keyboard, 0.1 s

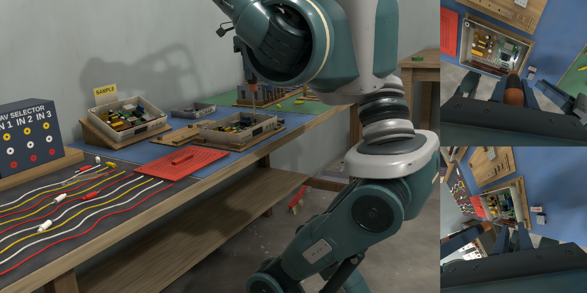R 136 258 1363, -41 75 -53, 46 67 59, 20. L 78 205 1297, 2 100 -1, 50 0 86, 29. Base. Camera 376, -3 31 95, 100 8 0

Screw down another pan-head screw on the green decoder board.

L> e13 x29
